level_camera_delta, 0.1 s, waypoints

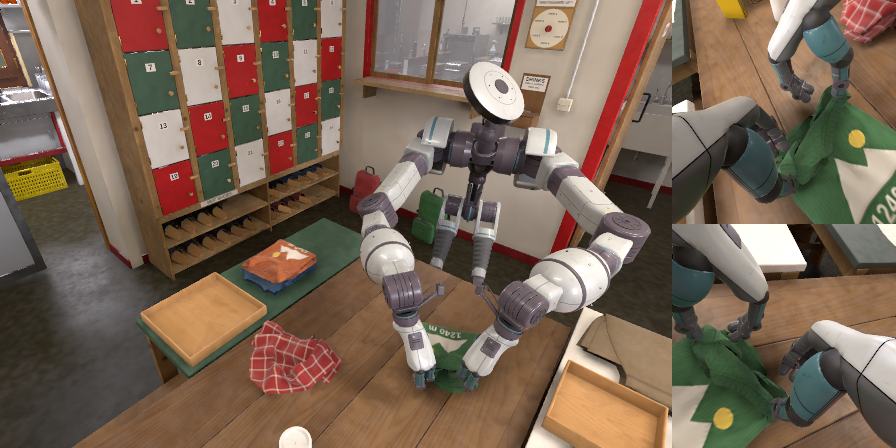R 236 837 685, 12 92 38, 16 36 -92, 38, tips 21 29 153, 30 87 155, 6 87 155. L 376 835 675, 11 92 38, 63 -36 69, 38, tips 22 -29 153, 29 -87 154, 6 -87 154. Base. Camera 902, 1 51 86, 100 -2 0

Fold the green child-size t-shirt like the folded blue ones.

R500491500495501502501t500500500i500500500m500500499 L500491499496500501501t500501500i500499500m500500500 B500500500
